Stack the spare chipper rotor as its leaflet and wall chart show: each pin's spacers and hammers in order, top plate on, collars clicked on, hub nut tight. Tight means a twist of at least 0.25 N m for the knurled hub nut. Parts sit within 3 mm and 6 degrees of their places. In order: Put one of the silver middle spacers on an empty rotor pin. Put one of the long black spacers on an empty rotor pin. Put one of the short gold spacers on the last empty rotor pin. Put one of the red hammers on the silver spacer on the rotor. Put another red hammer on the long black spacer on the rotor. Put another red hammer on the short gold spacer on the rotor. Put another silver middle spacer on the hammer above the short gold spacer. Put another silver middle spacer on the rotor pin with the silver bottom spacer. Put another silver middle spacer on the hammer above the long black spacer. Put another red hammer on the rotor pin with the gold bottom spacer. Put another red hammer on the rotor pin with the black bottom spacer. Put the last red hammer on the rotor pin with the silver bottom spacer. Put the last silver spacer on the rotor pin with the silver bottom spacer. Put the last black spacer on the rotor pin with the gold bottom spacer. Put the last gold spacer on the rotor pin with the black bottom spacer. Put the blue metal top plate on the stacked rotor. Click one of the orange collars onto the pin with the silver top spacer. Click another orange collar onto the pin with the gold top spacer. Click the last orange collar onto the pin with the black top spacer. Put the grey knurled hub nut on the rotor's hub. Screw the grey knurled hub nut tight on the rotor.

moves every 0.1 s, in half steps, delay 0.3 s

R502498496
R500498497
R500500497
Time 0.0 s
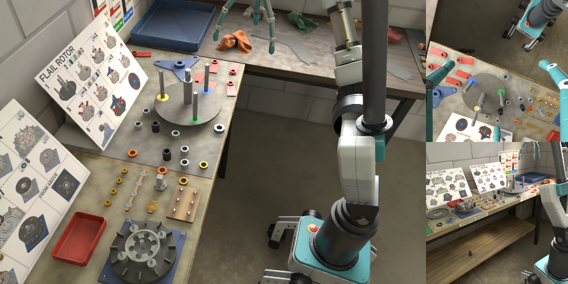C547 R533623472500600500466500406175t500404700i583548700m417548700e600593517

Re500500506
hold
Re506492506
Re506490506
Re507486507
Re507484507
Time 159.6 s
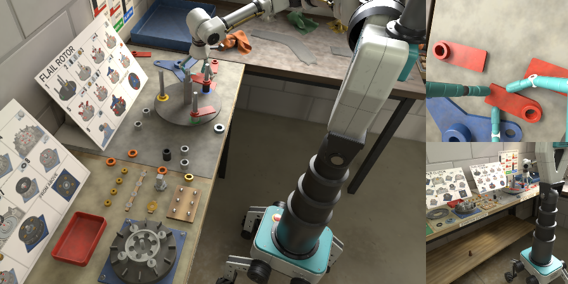C547 R498712538504598519461519410034t500480667i522511668m477511669e582616543

Rt500503499
R503498500t500499500
R503492500
R501480499
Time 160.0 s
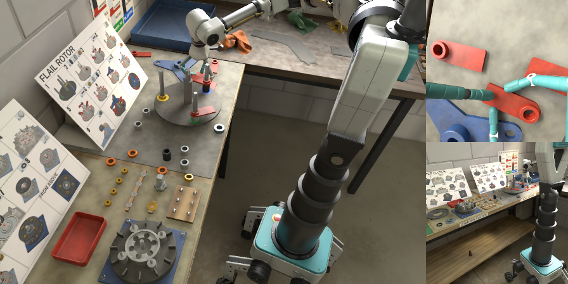C547 R498713538504598519461519410026t500489659i522507665m477507666e582616543

R500458497
R498434493500502500500
R495402485500514503500e502460510
R490378472497528506500t500500501e498454509
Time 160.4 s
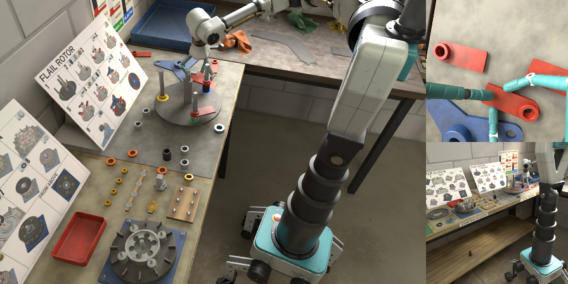C547 R498712539504598519461519410026t500488659i522505665m477506666e582616543

R478370450499550510500e485454502
R471382431498568511500
R467412424498584514500
R470438426496596516500
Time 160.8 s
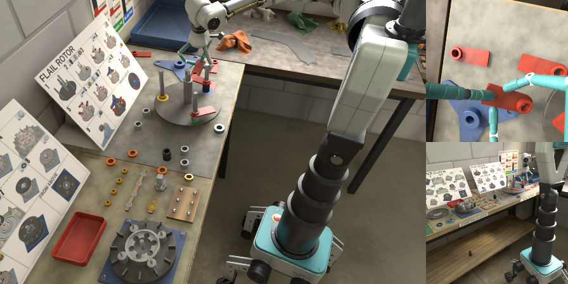C547 R497695536503598518452518414025t500489659i522505666m477507666e583610545

R471454428496602516500
R468458425494604516500e458500481
R467458421495604514500e455498478
R464456418494604513500e451498474
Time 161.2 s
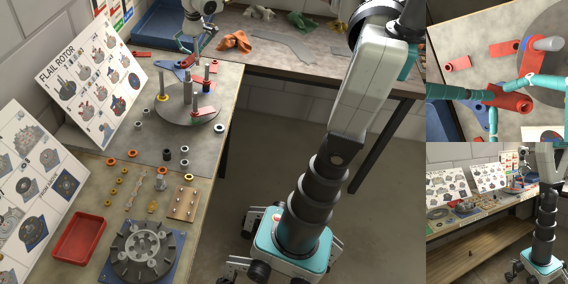C547 R491681524503599515415511448025t500489659i522505666m477507666e577606543

R465458417495604512500e452500472
R467460421495604512500e455500472
R470462426493604510500e461502475
R470466429495604509500e462502473
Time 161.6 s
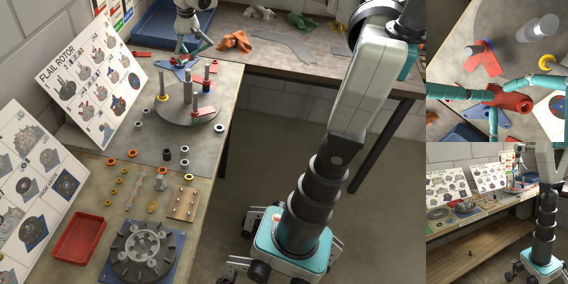C547 R485674510503599510400502506025t500489659i522505666m477507666e569606539

R465468419493602507500e456504468
R460474407495600506500e446502459
R459484406495600506500
R463496412494602503500
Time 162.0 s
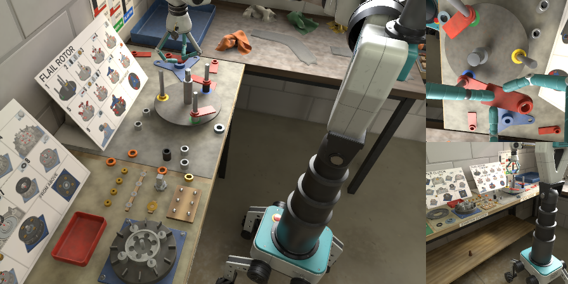C547 R480669498502600506422498563025t500489659i522505666m477507666e561606534

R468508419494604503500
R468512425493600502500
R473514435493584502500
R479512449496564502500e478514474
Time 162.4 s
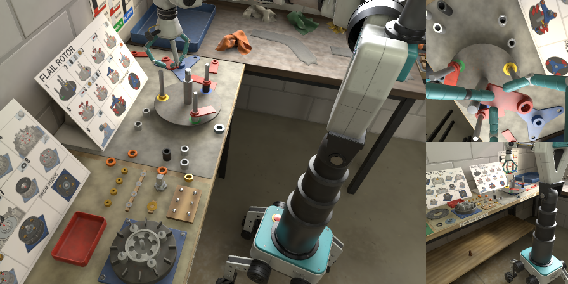C547 R473667482502600501471500596025t500489659i522505666m477507666e552607527

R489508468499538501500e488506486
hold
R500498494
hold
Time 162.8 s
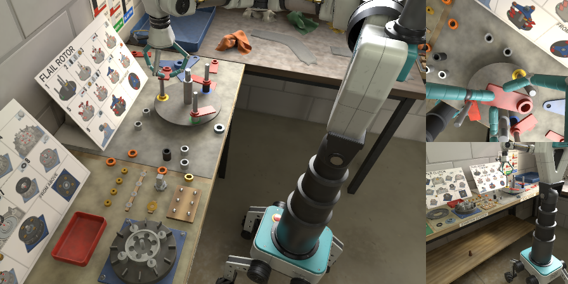C547 R468670471501600497518503598025t500489659i522505665m477507666e546611520

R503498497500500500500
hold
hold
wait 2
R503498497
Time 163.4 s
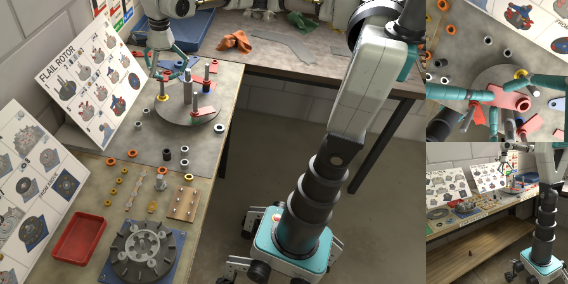C547 R468670470500600497523503597025t500489659i522505665m477507666e545611520

hold
hold
R501496499
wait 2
R497498500507498498500
R493498505515496498500
R486500509525490496500
R481502512534488496500
R479502514537486496500e460464458
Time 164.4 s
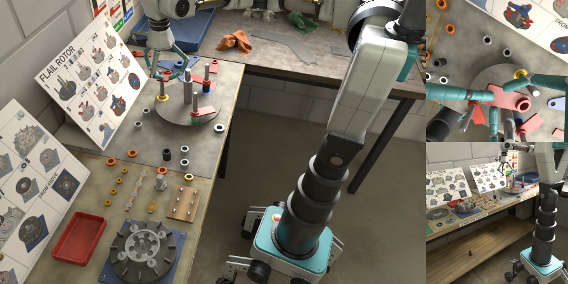C547 R468670471501600498522501597025t500489659i522505665m477507666e545611519

R481504515535488494500e464456462
R486508512525490496500e476468473
R493516505e488490484
R499522501e495504493
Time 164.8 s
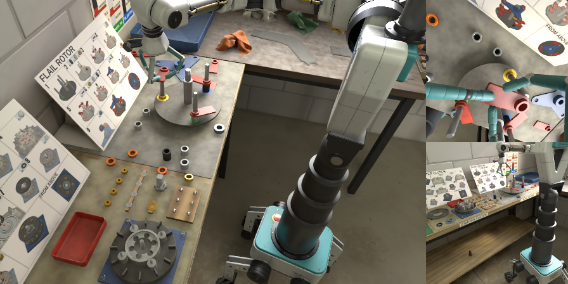C547 R464671475503598517515483597025t500489659i521505666m477505666e540608513

R501524499
R501518499
hold
hold
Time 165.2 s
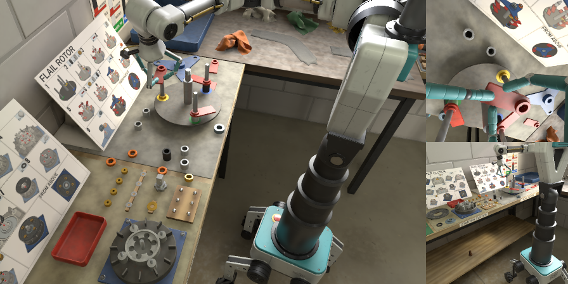C547 R463674477504597525512474596025t500489660i521504665m477505666e536604510

R503496497
hold
hold
R501518499
R501542499
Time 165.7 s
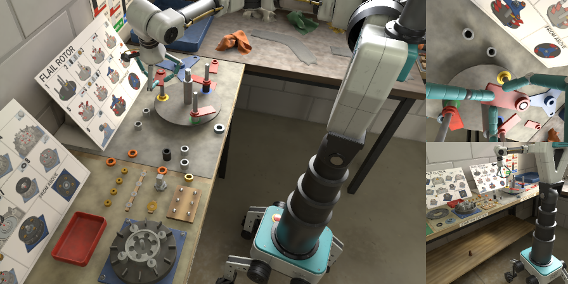C547 R463676477504597525512475596025t500489660i522504665m477506666e537605510

R503568497
R500578497
R501582496
R501580496e501540487
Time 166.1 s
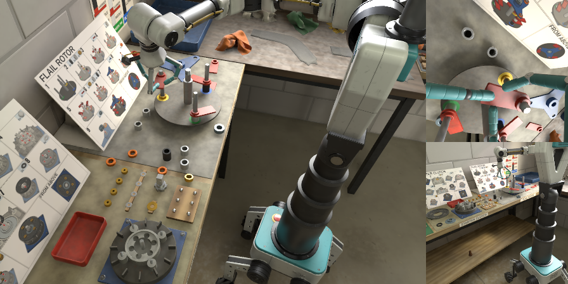C547 R463681477504597525512475596025t500489660i522504665m477506666e537607510

R503564497501500501500e501530490
R503546497e501520493
R500524497e500508497
Re500506497
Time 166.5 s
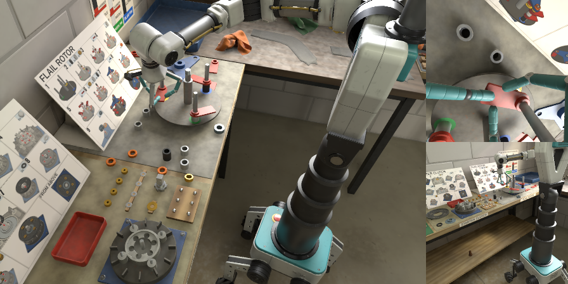C547 R463695477504597525512475596025t500489660i522504665m477506666e537614508

hold
R503498497t500504500i480497492m521495492
Rt500508499i492496500m508496500
Rt500494508i508506509m492505509
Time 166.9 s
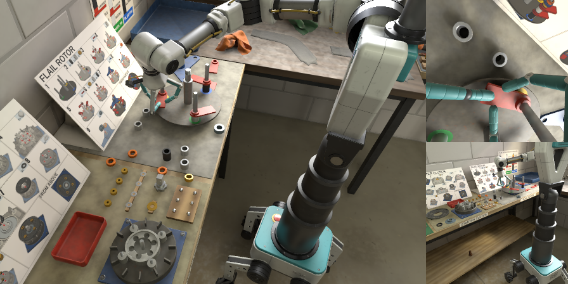C547 R463700477504597526512474596011t500489660i511504661m489505661e537617507

R501496496497496497500t500485507i513510507m486509507
R501490493491492498500t500481505i518511505m482510505
R501484490483486495500t500483502i514508502m486508502
R501480487477480493500t500487501
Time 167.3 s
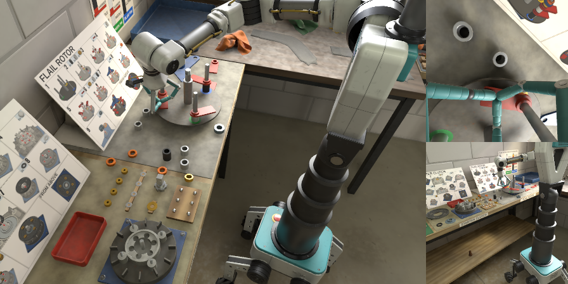C547 R463700477504597526512474596010t500488665i509505665m491505665e537617507

R504480487470476491500t500495500i503502500m497502500
R511486491466474493500t500500499
R515494498464478495500t500501500
R516500501469482496500
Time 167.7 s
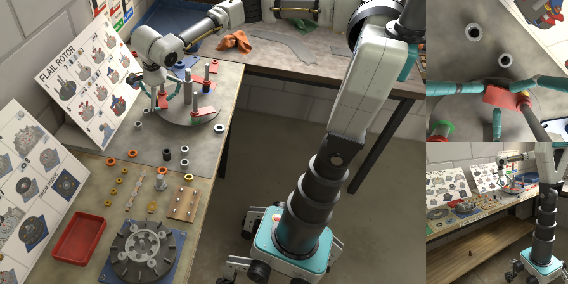C547 R463698475505599516502484599048t500469668i526515668m474515668e538616509

R513506501477488495500
R507512498
R504518498
R503520497
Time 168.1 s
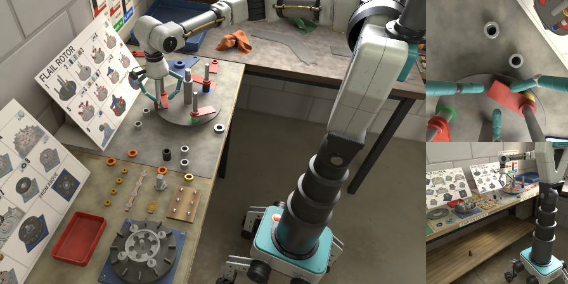C547 R465697473508600497489503599048t500470668i526515668m474515668e542617514

R503516497
hold
R500502497
hold
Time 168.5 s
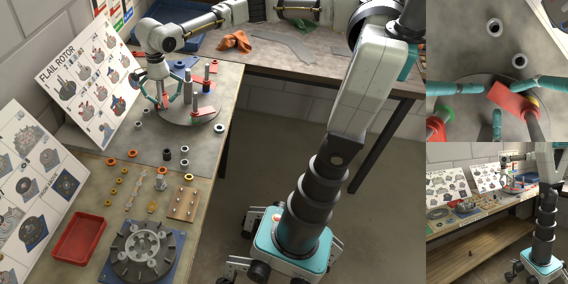C547 R466701473509599494488507599048t500470668i526515668m474515668e544619515

hold
hold
R497496497500508500500
R491496498500516500500
R489498498501524499500e491494492
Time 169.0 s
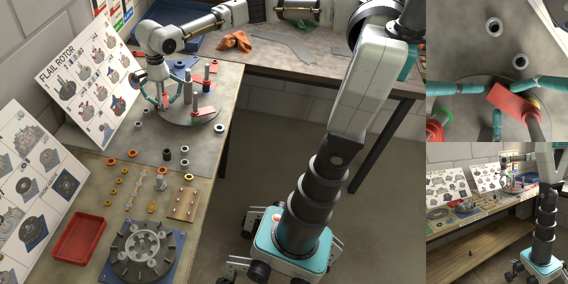C547 R466701473509599494488507599048t500470668i526515668m474515668e544620514

R489498498503526500500e490496491
R489498498503526500500
R490498499503522500500
R494498497501516499500
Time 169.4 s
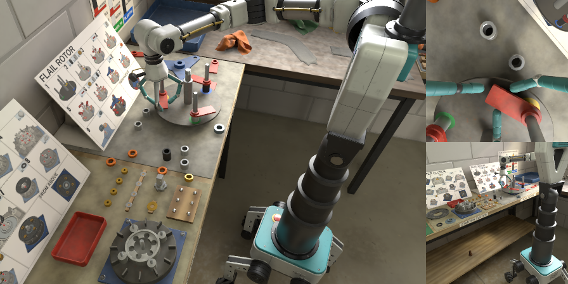C547 R465701473509599493497507600048t500470668i526515668m474515668e543620514

R497498497
hold
hold
R497498497500506500500
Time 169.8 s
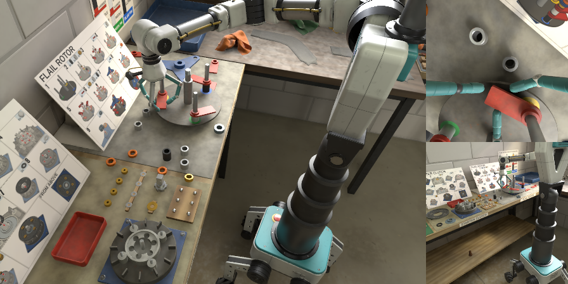C547 R463701473508599493509506599048t500470668i526515668m473515668e542619512

R494498497503510500500
R494498497503510500500
hold
R500496500500502500500
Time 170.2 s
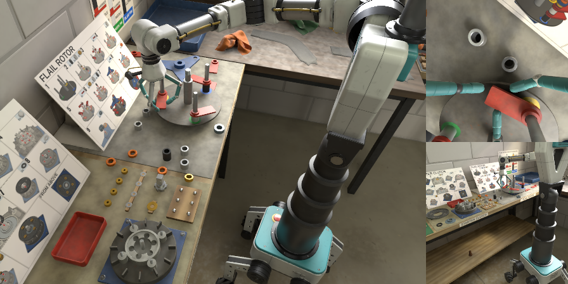C547 R463701473509599493512506599048t500470668i526515668m473515668e542620512

hold
R501498499
hold
R503488497m501500500
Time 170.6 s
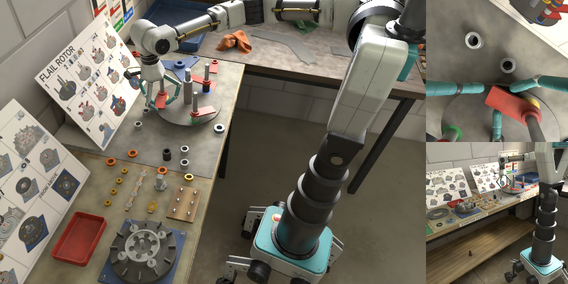C547 R462701473508599494515505599048t500470668i526515668m473515668e541620511

R501468499
R501436499
R500406497
R501384496e494442513
R501368496m499500500
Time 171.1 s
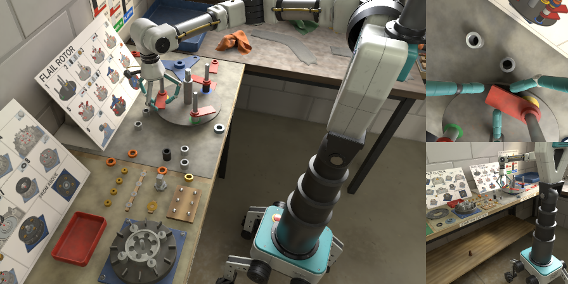C547 R462700473508599494515505599048t500470668i526515668m474515668e541619512

R503366497
R501368499
R501384499
R501408499
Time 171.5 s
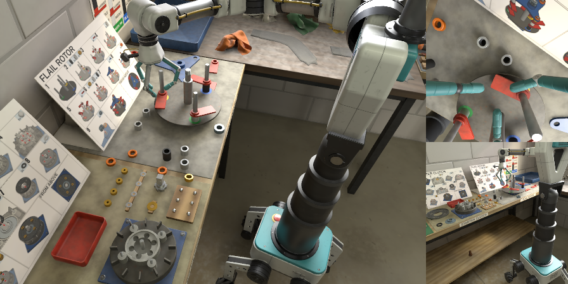C547 R462682473508599494515505599048t500470668i526515668m474515668e541610514

R503440497
hold
R501488496
hold
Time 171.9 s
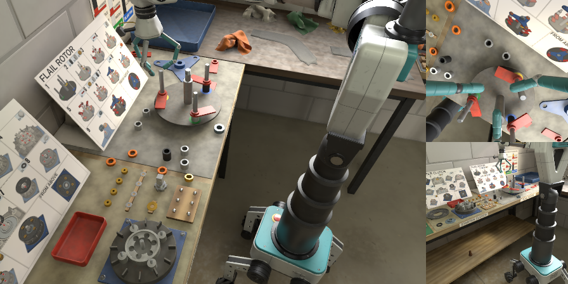C547 R462662473508599494515505599048t500470668i526515668m473515668e540601515

hold
hold
Rt500499500i501500500
Rt500491510i507504510m494504510
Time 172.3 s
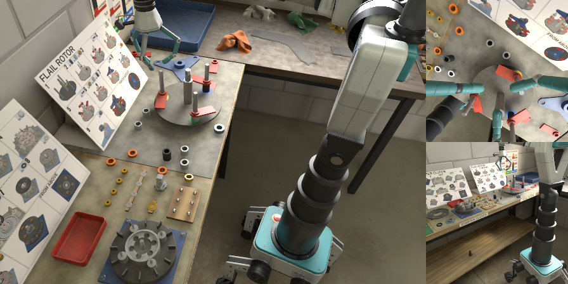C547 R462658473508599494515505599048t500470668i526515668m473515668e539599515

Rt500471525i524514525m477514525
Rt500450528i543525529m458525529
Rt500454518i545526518m455526518
Rt500475506i527516505
Rt500487500i510506500m489506500
